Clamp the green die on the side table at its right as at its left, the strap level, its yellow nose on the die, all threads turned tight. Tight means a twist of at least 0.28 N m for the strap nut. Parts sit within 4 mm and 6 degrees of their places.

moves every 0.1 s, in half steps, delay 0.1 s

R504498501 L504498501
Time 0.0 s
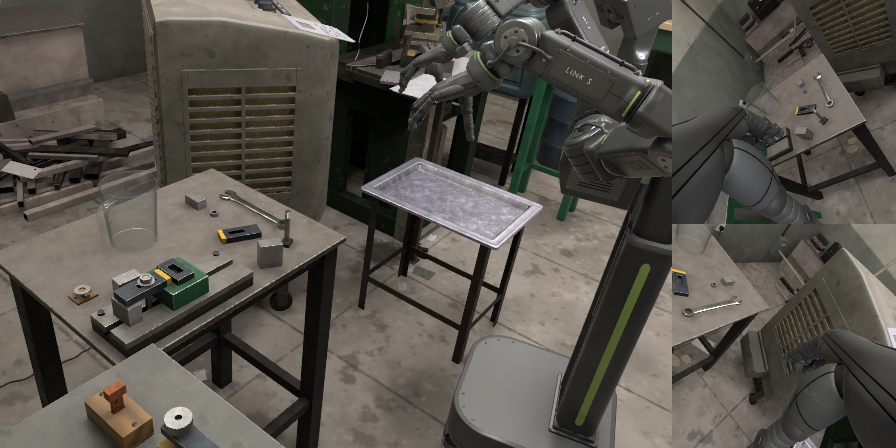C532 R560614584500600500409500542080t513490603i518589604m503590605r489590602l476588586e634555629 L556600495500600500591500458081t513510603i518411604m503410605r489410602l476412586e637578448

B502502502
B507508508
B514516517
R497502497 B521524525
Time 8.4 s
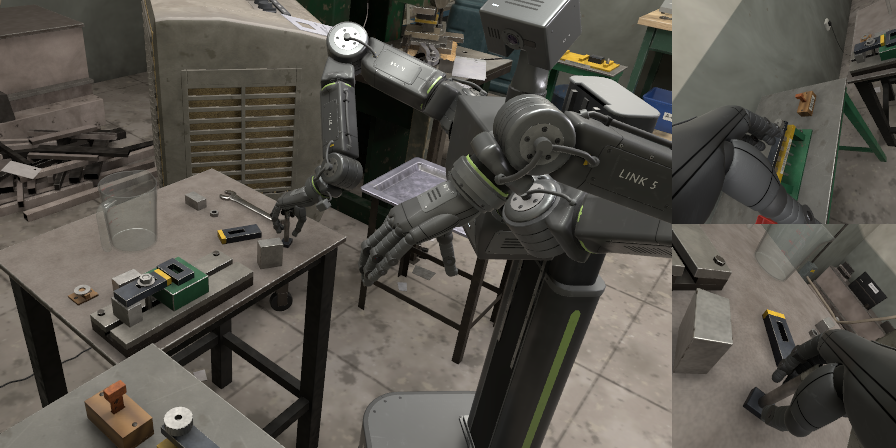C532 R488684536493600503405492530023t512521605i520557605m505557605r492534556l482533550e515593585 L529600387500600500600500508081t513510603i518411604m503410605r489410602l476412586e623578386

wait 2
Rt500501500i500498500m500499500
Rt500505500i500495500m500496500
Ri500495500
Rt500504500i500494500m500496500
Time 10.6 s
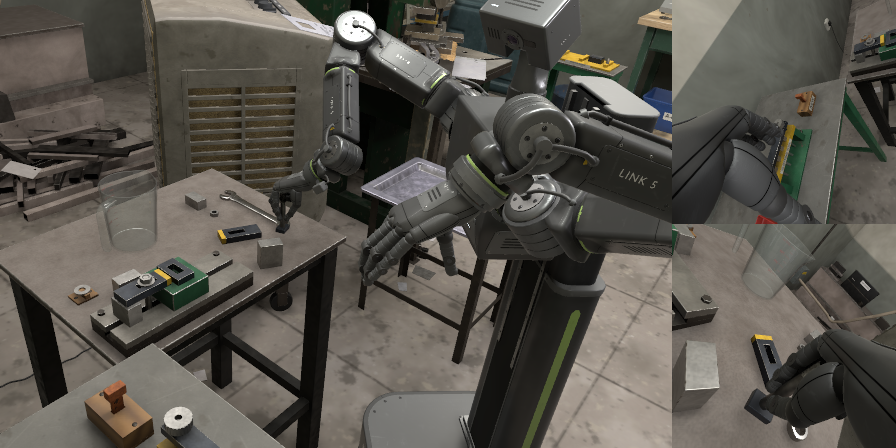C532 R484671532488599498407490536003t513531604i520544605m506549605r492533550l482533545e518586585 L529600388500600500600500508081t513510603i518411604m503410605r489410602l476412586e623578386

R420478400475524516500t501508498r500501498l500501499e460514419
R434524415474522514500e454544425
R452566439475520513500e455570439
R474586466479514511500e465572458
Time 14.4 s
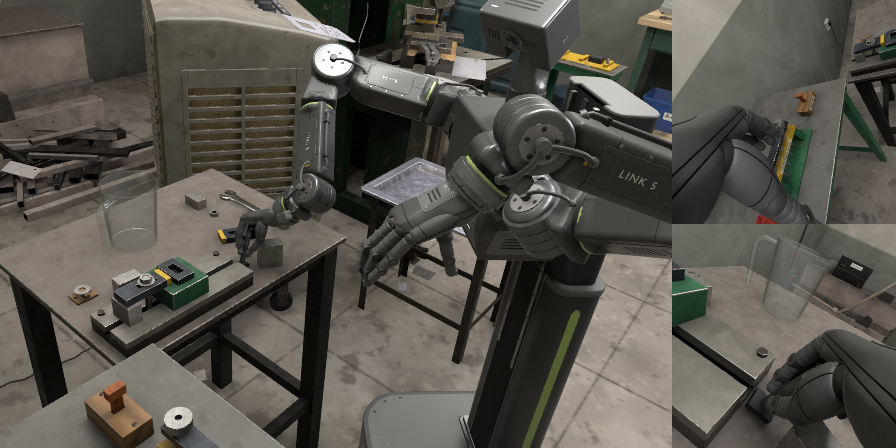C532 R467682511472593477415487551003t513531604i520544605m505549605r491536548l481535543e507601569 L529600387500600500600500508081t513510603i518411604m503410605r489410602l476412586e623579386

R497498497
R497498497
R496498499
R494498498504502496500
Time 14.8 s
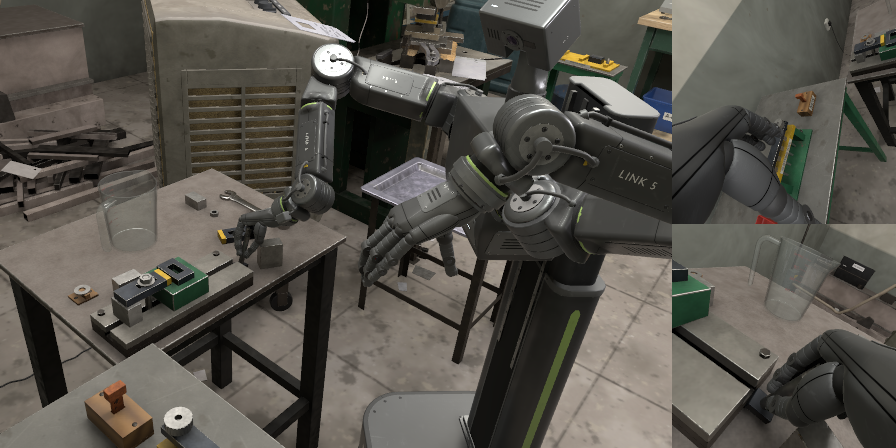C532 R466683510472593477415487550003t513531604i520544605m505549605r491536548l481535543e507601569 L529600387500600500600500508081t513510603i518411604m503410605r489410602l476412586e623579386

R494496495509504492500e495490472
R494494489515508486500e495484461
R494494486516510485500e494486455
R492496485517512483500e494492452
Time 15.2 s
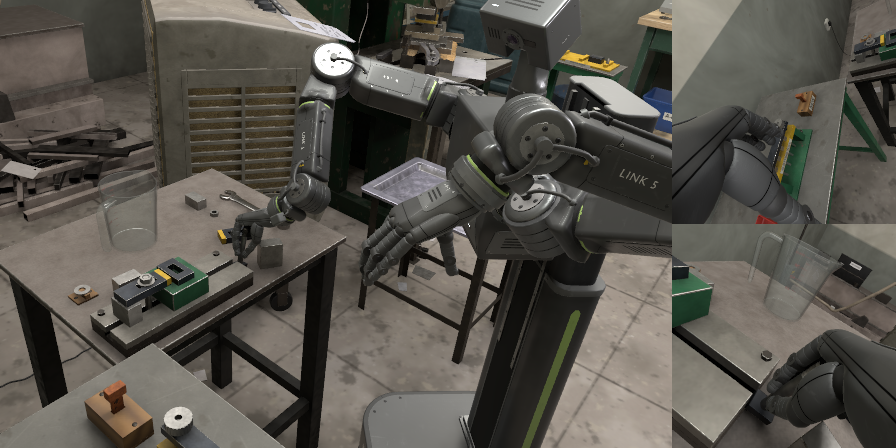C532 R465682509476595482415488552003t513531604i520544605m505549605r491536548l481535543e507599566 L529600387500600500600500508081t513510603i518411604m503410605r489410602l476412586e623578386

R491496486517512483500
R489496485517512483500
R491496486516510485500
R494498489
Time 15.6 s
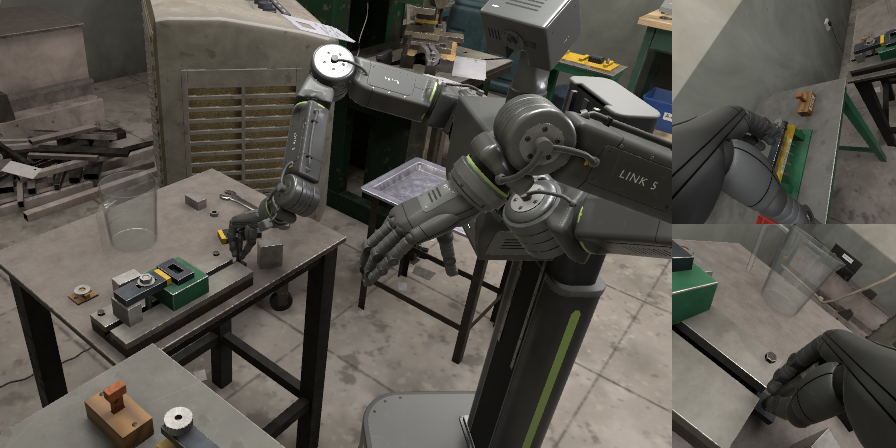C532 R464682508483598492418491556003t512530604i520544605m505549605r491536548l481535543e506598559 L529600387500600500600500508081t513510603i518411604m503410605r489410602l476412586e623578386

hold
hold
hold
hold
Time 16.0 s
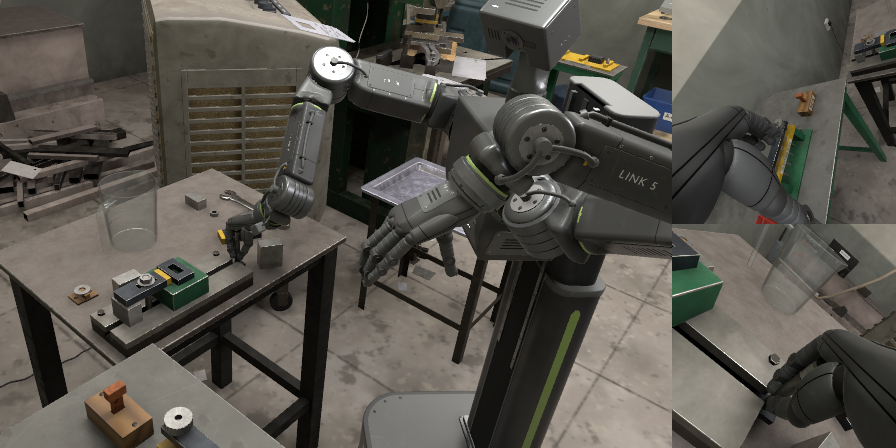C532 R463681506487599497419492558003t512531604i520544605m505549605r491536548l481535543e505599555 L529600387500600500600500508081t513510603i518411604m503410605r489410602l476412586e623578386

hold
R499500499499504499500t500506498i500499500m501496499
R496500496500506497500
R494500492500508497500l501500501
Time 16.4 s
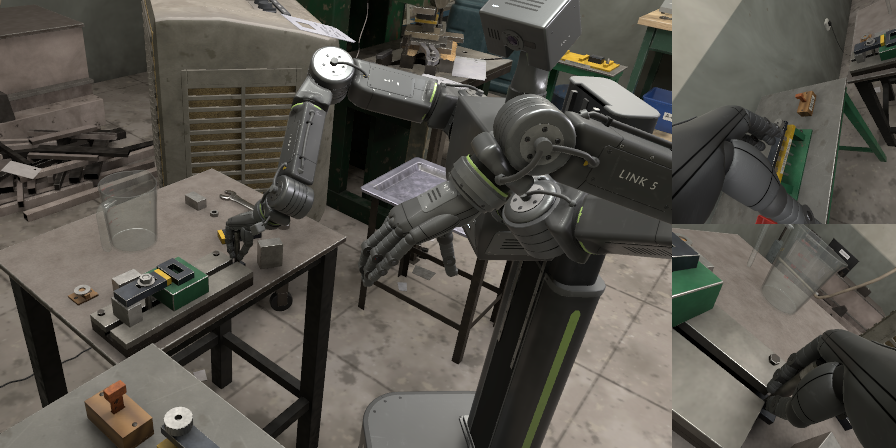C532 R463681506488599497419492559003t512531604i520544605m505549605r491536548l481535543e505599555 L529600387500600500600500508081t513510603i518411604m503410605r489410602l476412586e623579386

R491500489500508497500m500496498r500500501
R486500482
R480500477
R476500470
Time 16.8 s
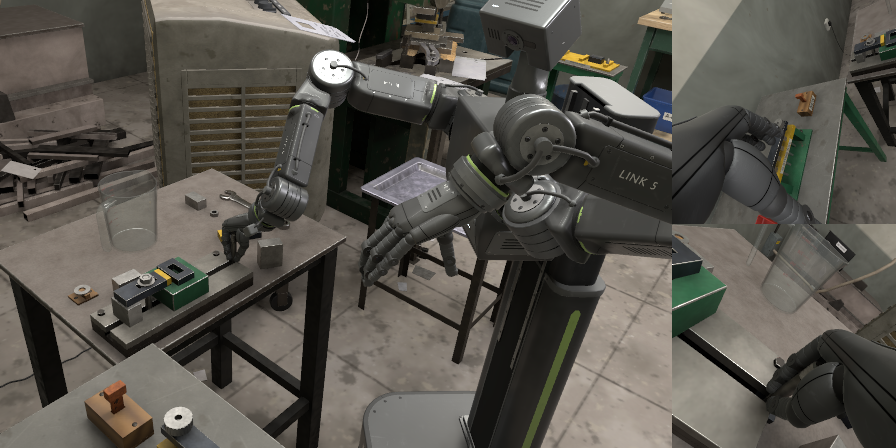C532 R461681504489599497422493562003t512531604i520544605m506549605r492536549l482535544e505600553 L529600387500600500600500508081t513510603i518411604m503410605r489410602l476412586e623579386

R474500469
R471500466
R471500466
R471500466e500516460
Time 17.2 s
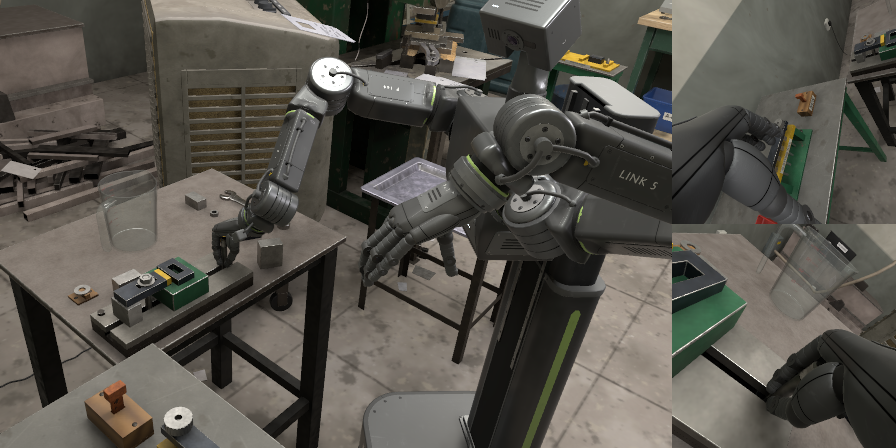C532 R457681499489599497422493562003t512531604i520544605m506549605r492536549l482535544e505602548 L529600387500600500600500508081t513510603i518411604m503410605r489410602l476412586e623578386

R473500468e502514459
R474500469
R477500472
R482500476
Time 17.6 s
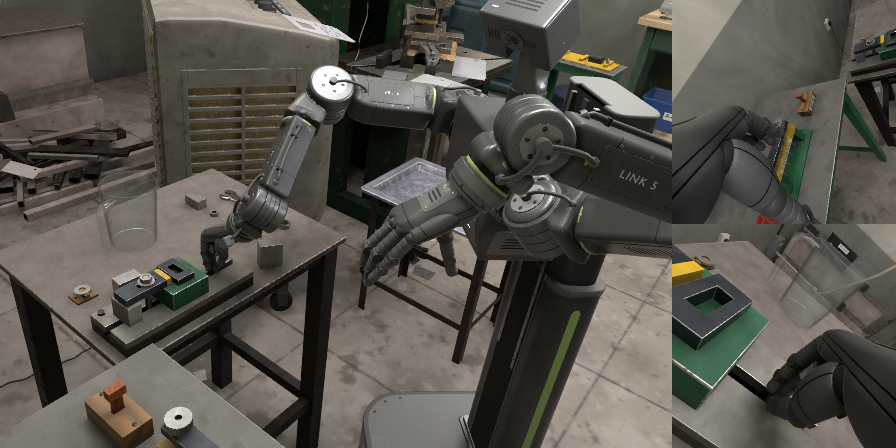C532 R452681493489599497422493562003t512530604i520544605m506549605r492536549l482535544e505604542 L529600387500600500600500508081t513510603i518411604m503410605r489410602l476412586e623578386

R483500480
R486500482
R488500487
R492500491
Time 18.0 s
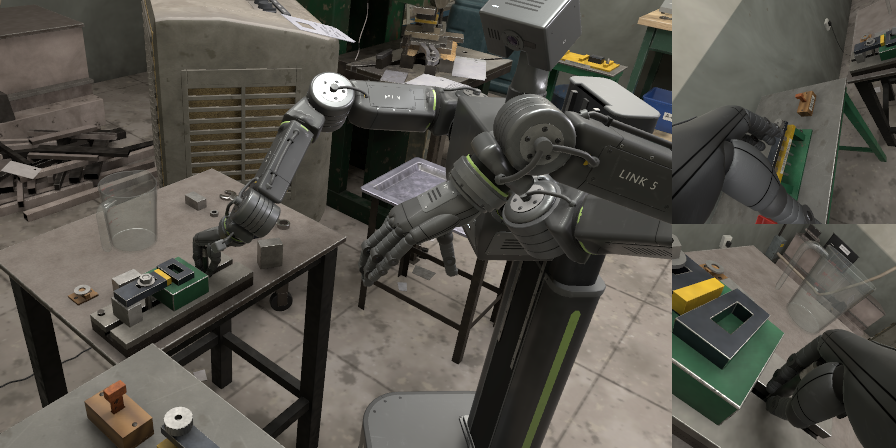C532 R449681490489599497422493562003t512531604i520544605m506549605r492536549l482535544e505607537 L529600387500600500600500508081t513510603i518411604m503410605r489410602l476412586e623578386

hold
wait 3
Rt500503499i500500499m500498499
R501498501500498500500t500499500i500499500m500499500
R501484501i500501500m500501500
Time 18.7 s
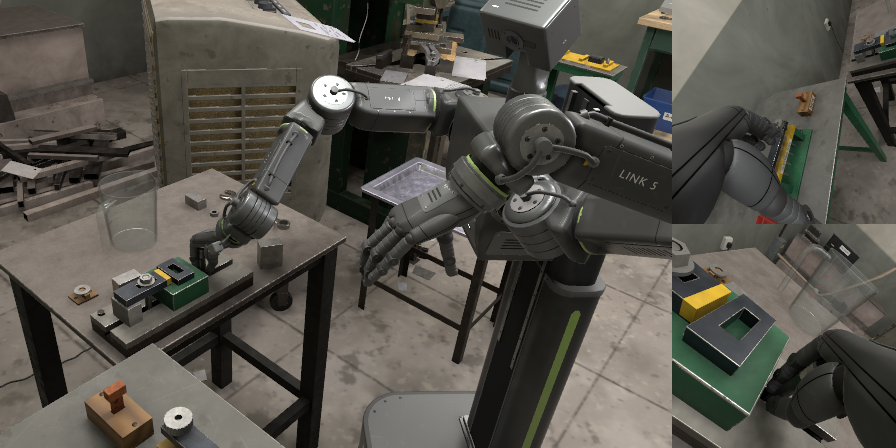C532 R449681489489599497422493562004t512530604i520544605m506549605r492536549l482535544e506608536 L529600387500600500600500508081t513510603i518411604m503410605r489410602l476412586e623578386

R501466501t500498500i500502500m500502500
R500440503t500498500i500503500m500502500
R500418503t500498500i500504500m500503500e508444509
R502402504t500492500i500512500m500508500r500499502l500499502e510432506
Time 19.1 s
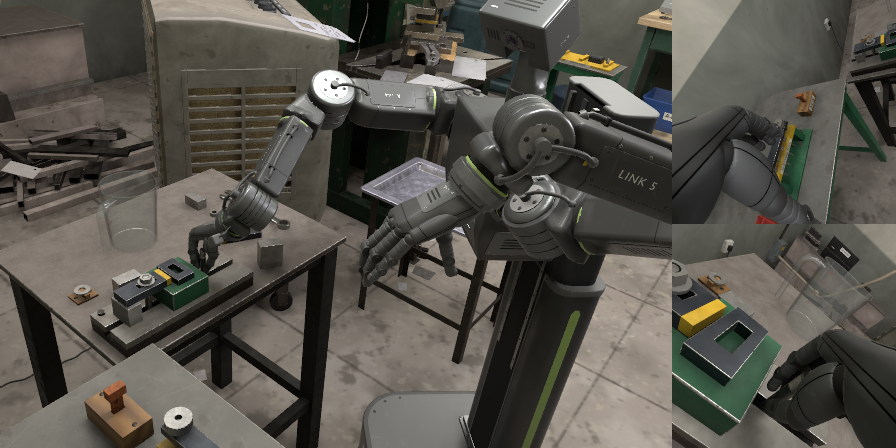C532 R448676488489599497421493561009t512528604i520546605m506552605r492536549l482535544e506605537 L529600387500600500600500508081t513510603i518411604m503410605r489410602l476412586e623579386

R503396503t500487500i500517500m500513500r500499504e516422500
R503408503t500483500i500519500m500517500r500500503e518430497
R501426501t500482500i500518500m500518500r500500503l500500501e515448498
R501454501t500484500i500516500m500516500l500500501e511468497
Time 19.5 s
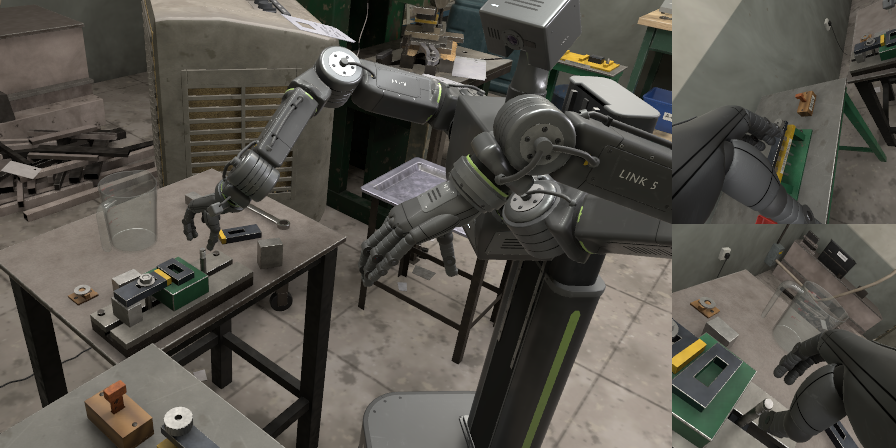C532 R449661489489599497421493561041t512513605i520566606m506568605r492535552l482534546e508594538 L529600387500600500600500508081t513510603i518411604m503410605r489410602l476412586e623578386

Rm500508500l500500501
Rr500500501l500500501
Rl500500501
Rl500500501
